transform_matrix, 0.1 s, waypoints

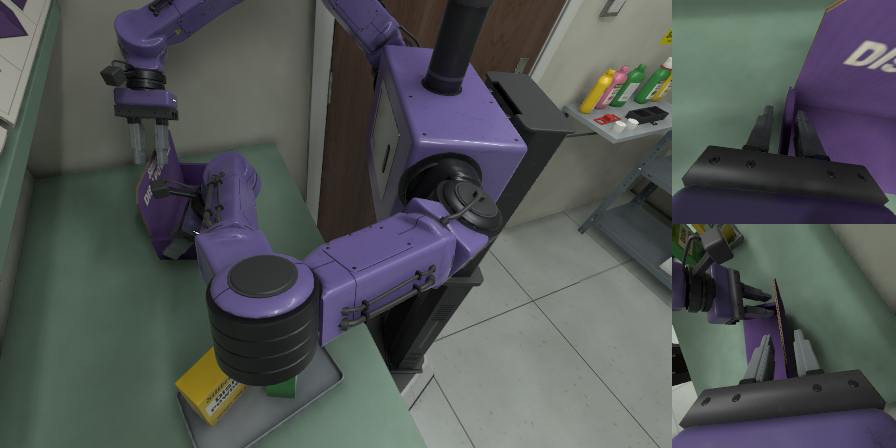R 568 4 174, -2 58 -81, 100 3 0, 30. L 523 116 53, 62 5 -79, 3 -100 -4, 32. Base. Camera 278 560 616, -10 -67 -74, -99 4 10
right matrix: -0.030 0.999 -0.017 0.568 0.814 0.034 0.580 0.004 0.581 0.004 -0.814 0.174; gripper: 0.030
left matrix: 0.787 0.035 0.616 0.523 0.004 -0.999 0.052 0.116 0.617 -0.038 -0.786 0.053; gripper: 0.032
base: 0.000 0.000 0.000

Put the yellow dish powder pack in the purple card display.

right matrix: -0.032 0.999 -0.016 0.569 0.821 0.036 0.570 0.001 0.570 0.005 -0.821 0.183
left matrix: 0.775 0.067 0.629 0.503 0.050 -0.998 0.045 0.120 0.631 -0.004 -0.776 0.102; gripper: 0.042
